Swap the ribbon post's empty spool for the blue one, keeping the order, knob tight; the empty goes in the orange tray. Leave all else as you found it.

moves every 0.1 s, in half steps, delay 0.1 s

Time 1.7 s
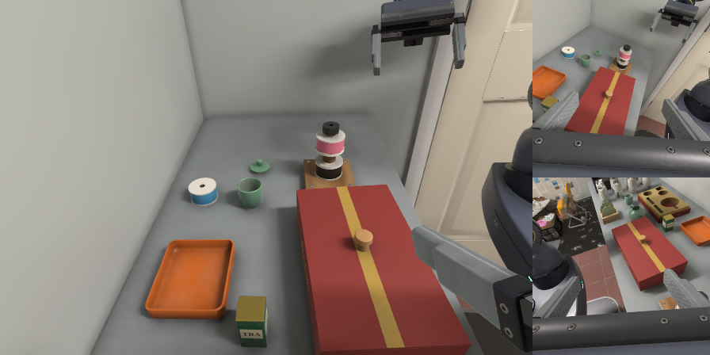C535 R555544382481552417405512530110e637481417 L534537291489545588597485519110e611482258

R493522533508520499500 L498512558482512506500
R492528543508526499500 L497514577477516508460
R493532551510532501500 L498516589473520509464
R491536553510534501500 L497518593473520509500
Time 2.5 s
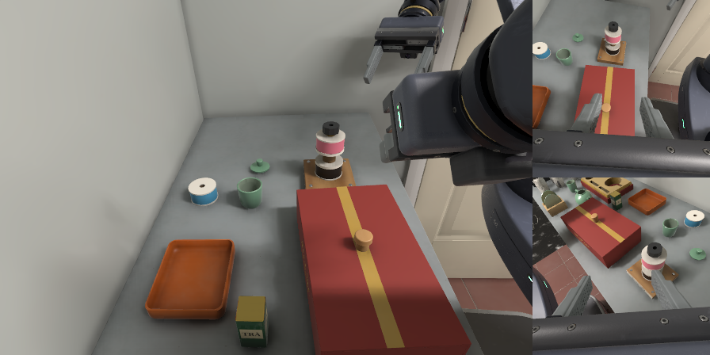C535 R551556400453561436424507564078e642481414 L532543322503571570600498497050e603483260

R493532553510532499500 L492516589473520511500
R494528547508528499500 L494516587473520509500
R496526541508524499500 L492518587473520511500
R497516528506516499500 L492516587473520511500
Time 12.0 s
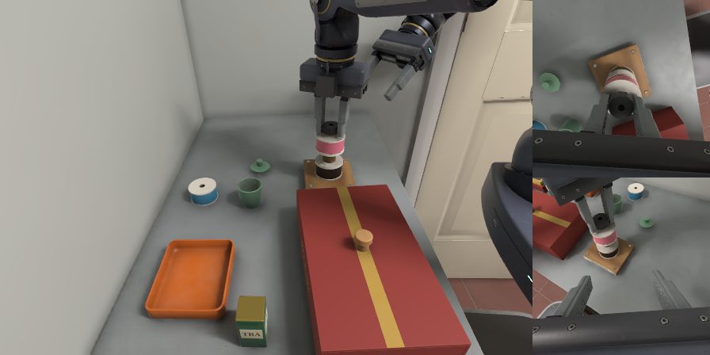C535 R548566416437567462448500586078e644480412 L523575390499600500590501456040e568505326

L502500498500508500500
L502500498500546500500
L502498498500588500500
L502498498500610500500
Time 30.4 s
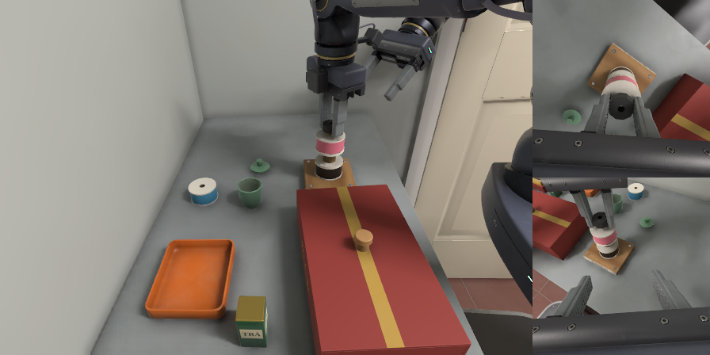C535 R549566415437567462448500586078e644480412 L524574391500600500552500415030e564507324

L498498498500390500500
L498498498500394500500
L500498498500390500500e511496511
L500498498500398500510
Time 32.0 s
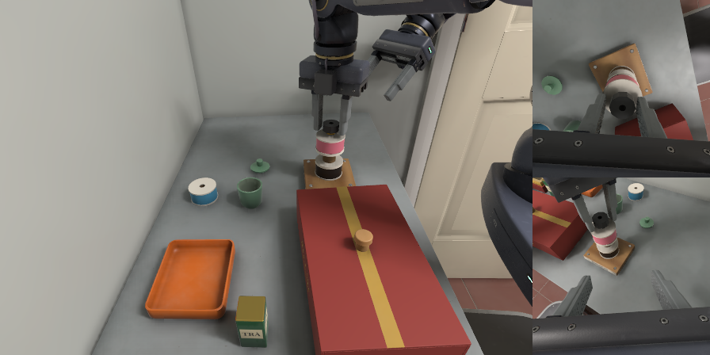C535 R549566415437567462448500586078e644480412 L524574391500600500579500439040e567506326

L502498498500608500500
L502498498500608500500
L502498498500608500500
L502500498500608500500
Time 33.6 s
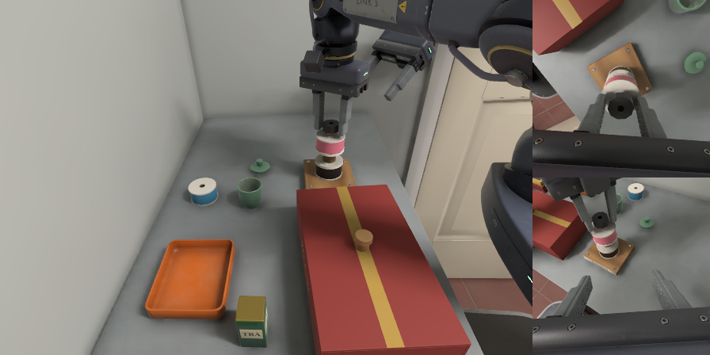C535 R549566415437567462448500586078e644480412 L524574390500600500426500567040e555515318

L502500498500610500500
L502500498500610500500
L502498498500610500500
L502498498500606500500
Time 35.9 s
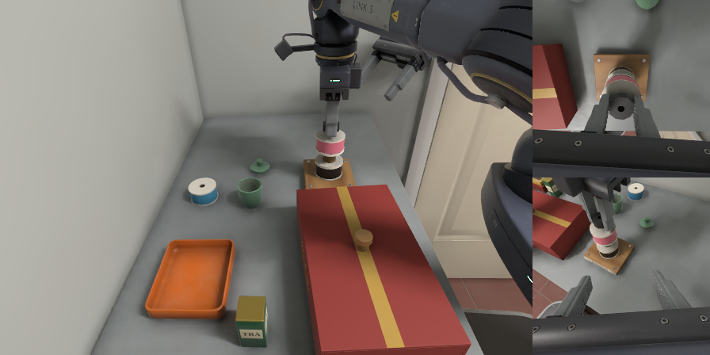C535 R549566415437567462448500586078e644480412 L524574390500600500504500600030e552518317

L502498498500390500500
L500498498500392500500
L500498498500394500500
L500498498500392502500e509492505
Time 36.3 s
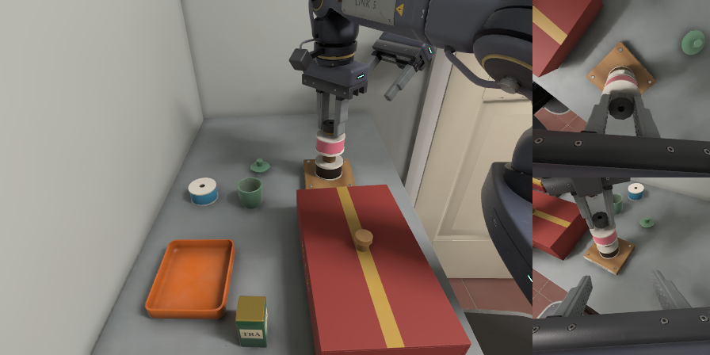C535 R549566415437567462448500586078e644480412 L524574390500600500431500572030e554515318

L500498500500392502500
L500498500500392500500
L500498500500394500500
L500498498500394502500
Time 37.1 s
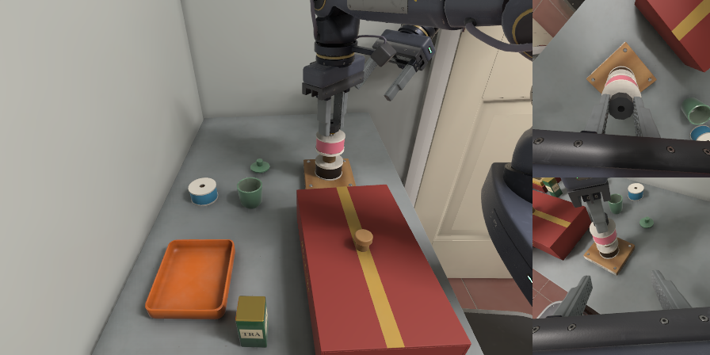C535 R549566415437567462448500586078e644481412 L524574390500600500430500429030e560510320

L500496498498394500500
L498496498500392500500
L498496498500392500500
L498496498498398500500e509496511
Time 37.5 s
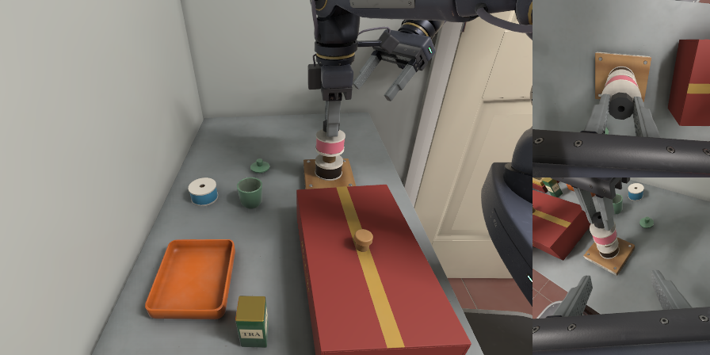C535 R549566415437567462448500586078e644480412 L524574391500600501514501401030e564507323

L498496498498436500500
hold
hold
hold
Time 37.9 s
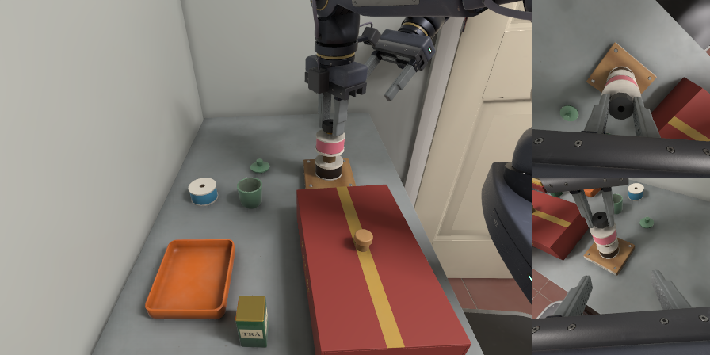C535 R549566415437567462448500586078e644480412 L524574391500600500550500413030e564507323

L500496498500456500500
L500494498500412500500
L500494498500394500500
L500492498500398500500
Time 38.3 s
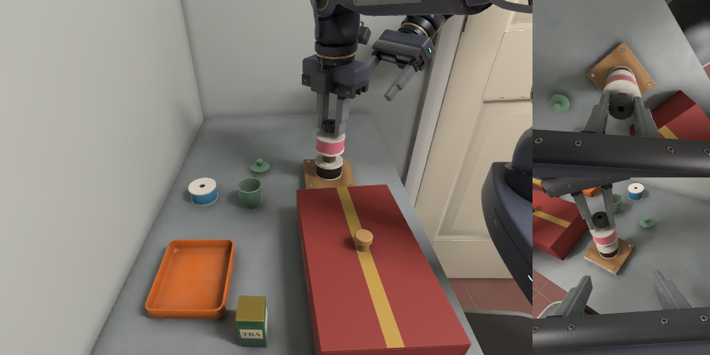C535 R548566415437567462448500586078e644480412 L524574391500600501580501441030e567505325

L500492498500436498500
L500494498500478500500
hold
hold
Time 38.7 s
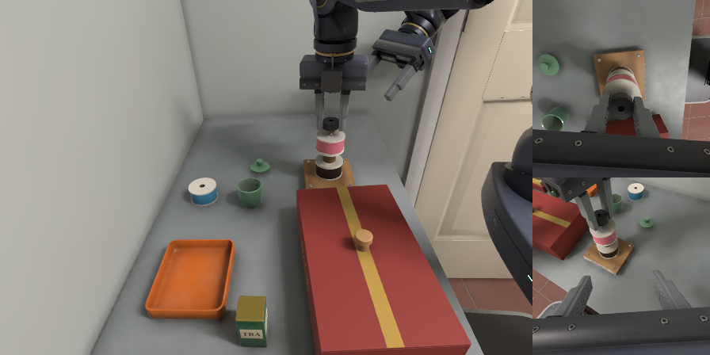C535 R549566415437567462448500586078e644480412 L524573391500600500597500476030e568505326

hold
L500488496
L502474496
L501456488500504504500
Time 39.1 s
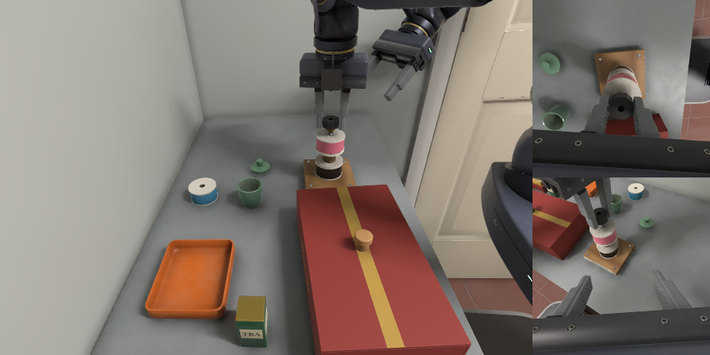C535 R548566415437567462448500586078e644480412 L524570390500600500597500476030e569504326

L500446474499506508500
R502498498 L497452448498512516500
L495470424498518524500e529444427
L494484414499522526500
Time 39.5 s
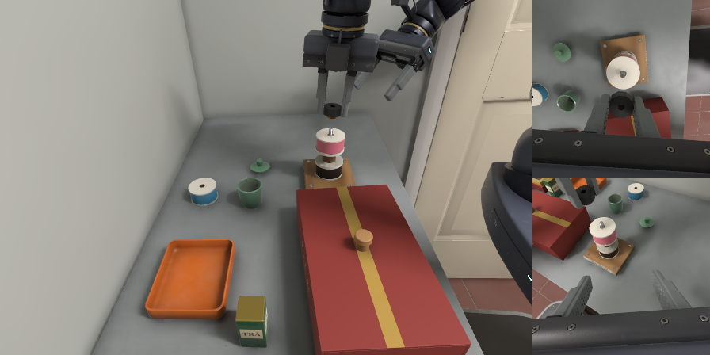C535 R548566416437567461448500586078e644480412 L523562383491600500595509469030e572498321

L492488414497522526500
L492488416497520526500
L492488416497520528500
L492488414497520528500
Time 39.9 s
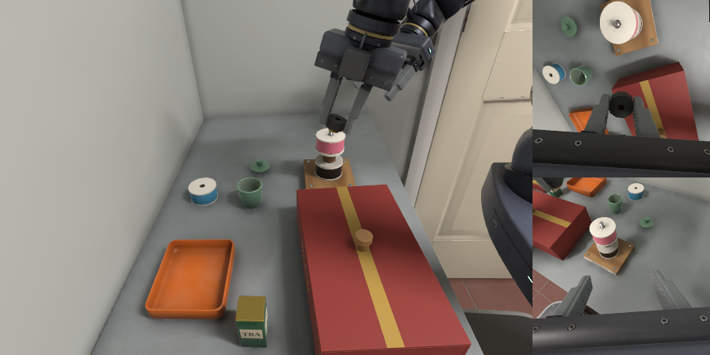C535 R548566415437567461448500586078e644481412 L521559365471596501585527455030e580487303

R500498496 L494488414497520526500
R493500491 L492488414497520526500
R484502479500498502500 L492488414499522528500
R468504463500496502500 L494486416499522528500
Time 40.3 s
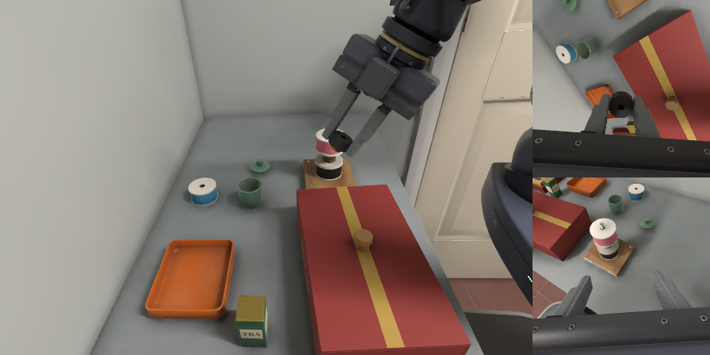C535 R546566414436567461448500585078e643481413 L518557344449586507567544440030e594480282

R453504446500492500500 L494486416497520528500
R440506435500492500500 L494486418497520526500
R433508428500492500500 L494488420499520526500
R437506432500492502500 L497488430498518524500
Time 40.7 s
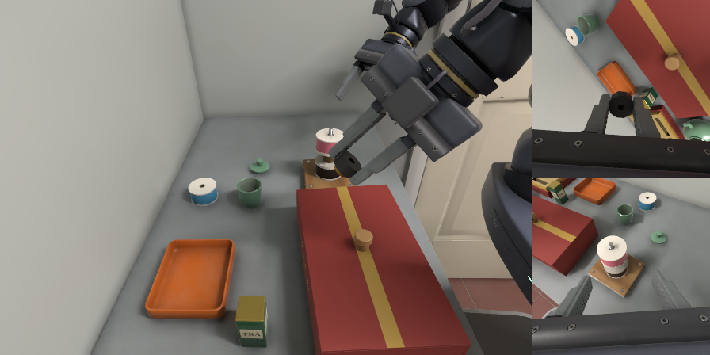C535 R536568403439567458444500583078e635481417 L517554329436576513549553431030e603480271

R444506441500492502500 L498490440498514520500
R462504457 L498492458497510514500
R477502474500498500500 L500494474499506508500
R491498489
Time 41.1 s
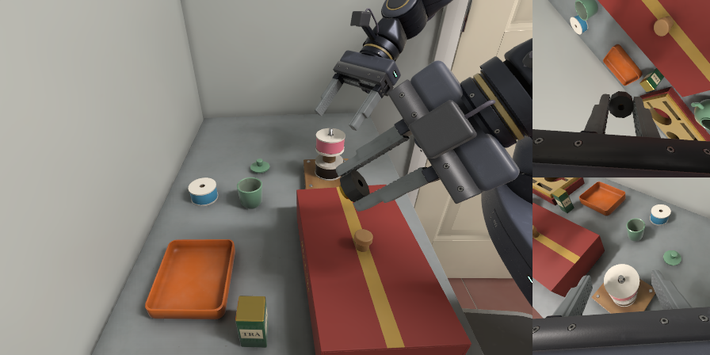C535 R525569391440567455440500580078e623483421 L516553318428567519534558426030e613481262

L502496498500500502500
R502498500 L502498500
hold
hold
hold
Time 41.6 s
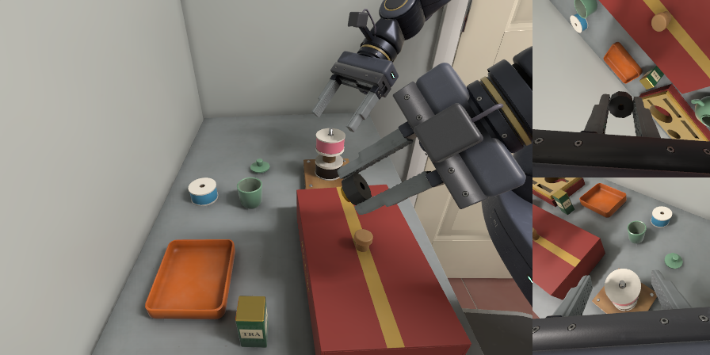C535 R524569391441567455440500580078e622483421 L516553317428566520533558426030e614481261

hold
R502500502
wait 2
R502498500
hold
R500502498
R495512494
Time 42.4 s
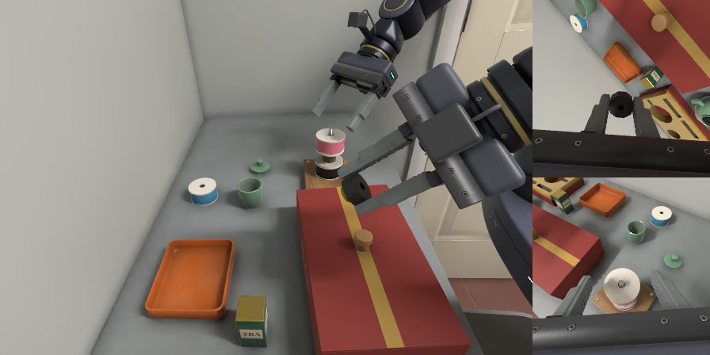C535 R524569391441567455440500580078e621483421 L516552317428566520533558426030e614481261

R491526491
R489542487
R491544491
R496534496
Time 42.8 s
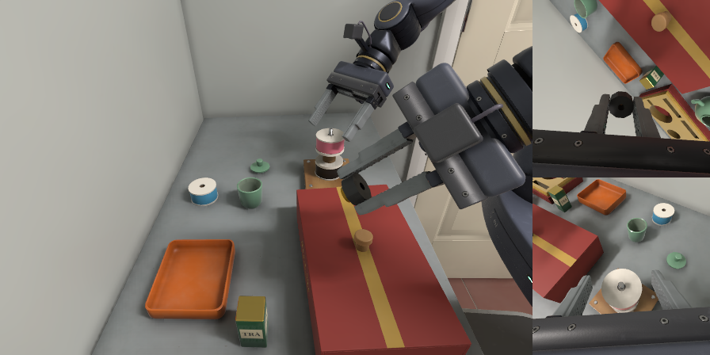C535 R522575389441567455440500580078e616485422 L516552317428566520533558426030e614481261

R500518498
R502506500
R502500500
hold
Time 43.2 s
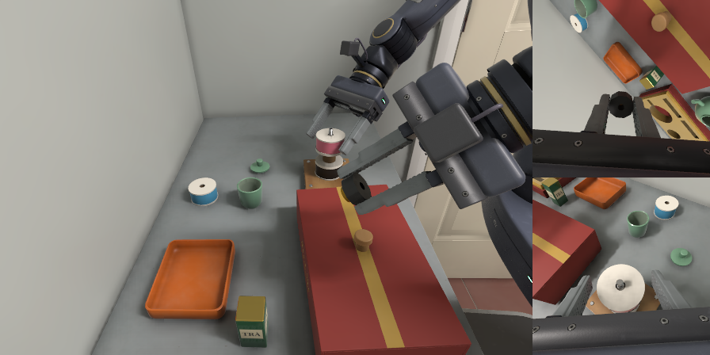C535 R521580389441567455440500580078e612487425 L516552317428566520533558426030e614481261

R502498500500498500474
hold
hold
hold
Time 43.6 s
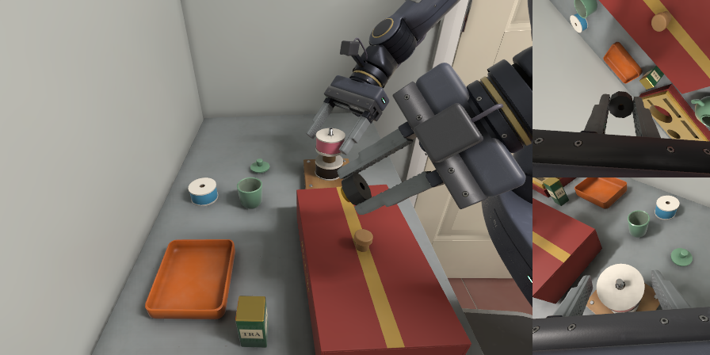C535 R521580389441567455439500579063e612487425 L516552317428566520533558426030e614481261

hold
hold
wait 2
R502488500
R502472500
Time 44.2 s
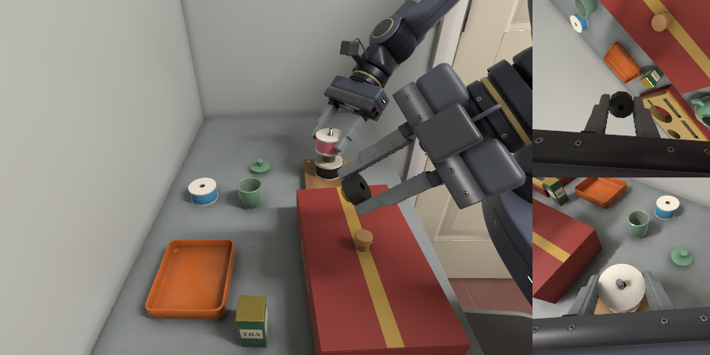C535 R521579389441567455439500579054e612486424 L516552317428566520533558426030e614481261

R502446498 L502498500
R500432504
R499450528500502500500
R495484557500504500500
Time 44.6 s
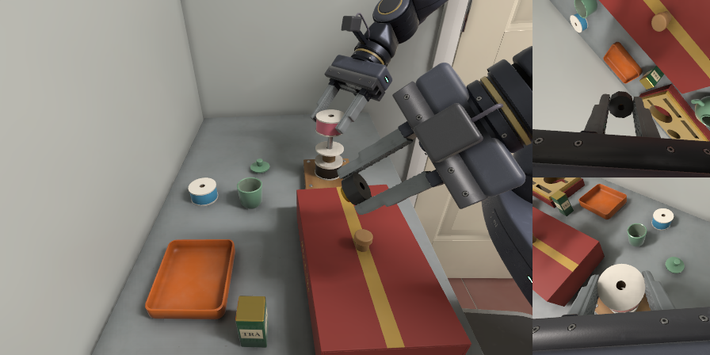C535 R521568391441567455440500580054e619483421 L516552317428566520533558426030e614481261

R493524573500504500500
R492554579500504500500
R492568583500504502500
R492572579500504502500
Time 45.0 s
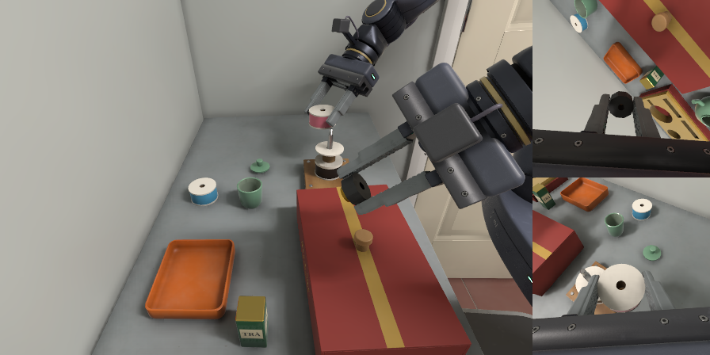C535 R519576406440567457442500581054e616485424 L516552317428566520533558426030e614481261

R494576567
R496578547500502500500
R498568524
R501550506502502500500
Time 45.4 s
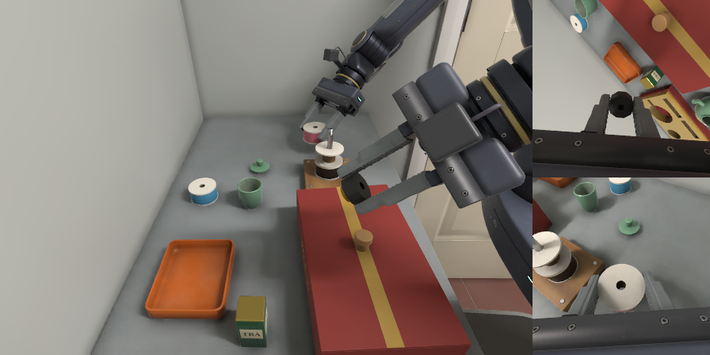C535 R518593419439566457443500582054e605493433 L516552317428566520533558426030e614481261

R502532500
R502520498500500500515
R502510498500500500500
hold
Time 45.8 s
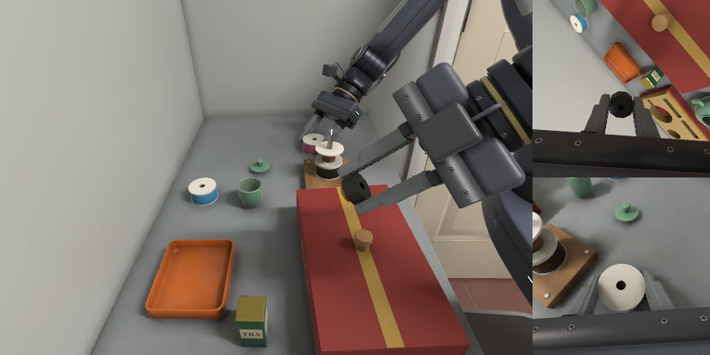C535 R518599419438567458444500583058e601498437 L516552317428566520533558426030e614481261

hold
hold
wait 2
R502486500
R502470500
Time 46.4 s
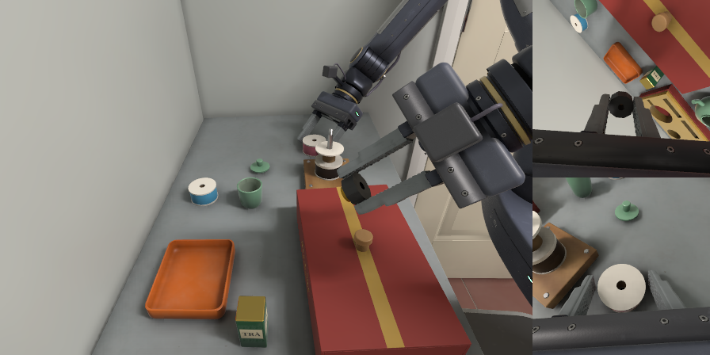C535 R518599419438567458444500583069e601497436 L516552317428566520533558426030e614481261

R502448498
R502426496
R503406492500498500500
R504398480500494500509
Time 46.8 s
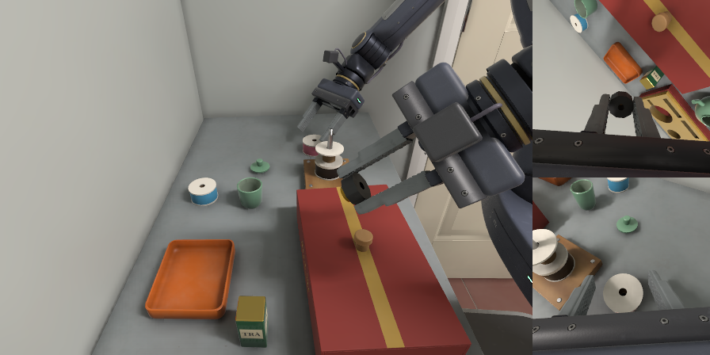C535 R518589419438567458444500583069e606492432 L516552317428566519533558426030e614481261

R508412453498488502500
R509432427498482502500
R513464406498478502500
R514494396496476502500
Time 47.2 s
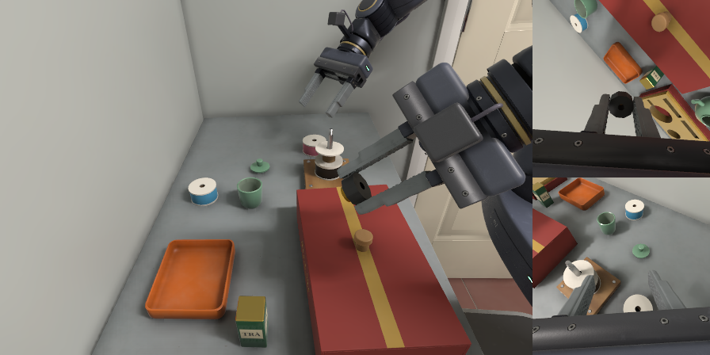C535 R519571409441566453437500578075e615486424 L516552317428566520533558426030e614481261

R513530404496476502500
R511558425498482502500
R508570457498490502500
R505568485
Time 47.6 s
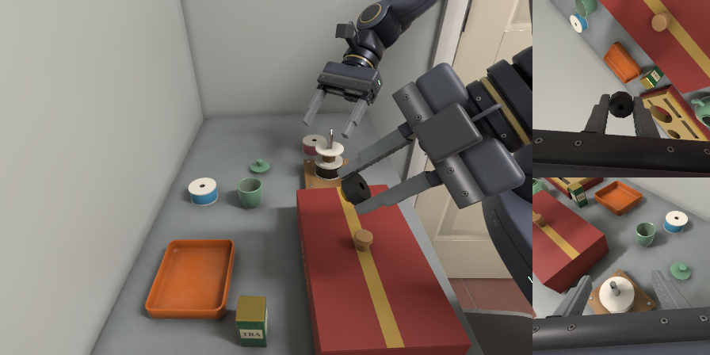C535 R521576390449564443425500567078e610487424 L516552317428566520533558426030e614481261

R504548500e470524527
R504532502
R502514502
hold
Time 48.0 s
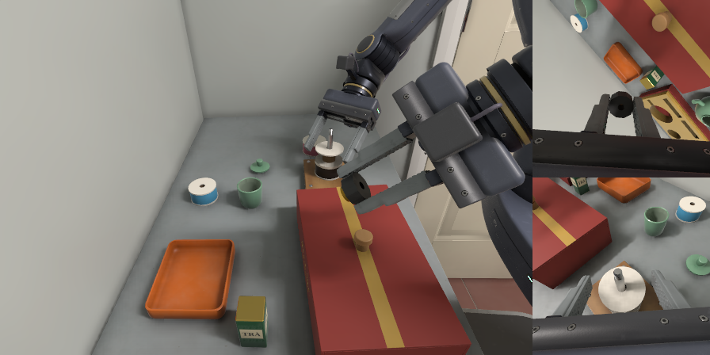C535 R522587388449564442425500566078e604492429 L516552317428566520533558426030e614481261

hold
R502498500500500500474
hold
hold
hold
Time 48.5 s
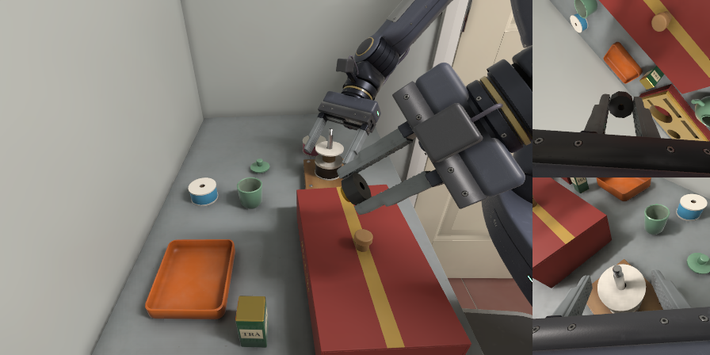C535 R522588388449564442425500566066e603492430 L516552317428566520533558426030e614481261

hold
hold
hold
R502498498500500500497
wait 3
R502488500
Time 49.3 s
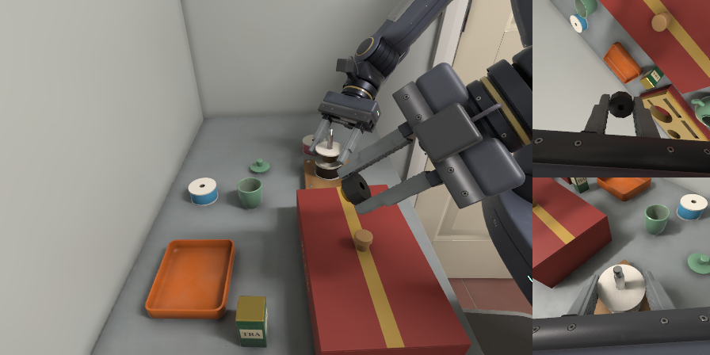C535 R522588388449564442425500566055e603492430 L516552317428566520533558426030e614481261

R502474500
R502452500
R500430500
R500412498
